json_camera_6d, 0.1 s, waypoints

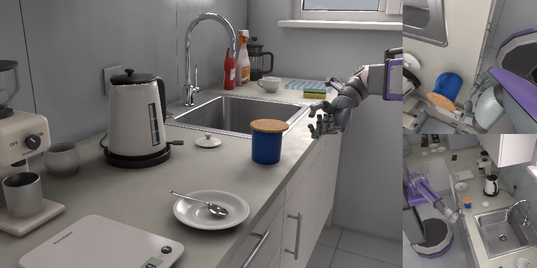R 289 -35 1035, -84 8 -53, -6 97 23, 2, tips 18 33 104, 18 63 104, 6 36 86, -9 31 79, -18 32 70. Camera 407, 0 -94 -33
{"arm": {"position": [0.289, -0.035, 1.035], "rotation": [-0.536, -0.226, 0.813, -0.055, 0.971, 0.233], "gripper": 0.002, "thumb": [0.018, 0.033, 0.104], "index": [0.018, 0.063, 0.104], "middle": [0.006, 0.036, 0.086], "ring": [-0.009, 0.031, 0.079], "little": [-0.018, 0.032, 0.070]}}

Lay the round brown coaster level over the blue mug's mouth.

{"done": true}
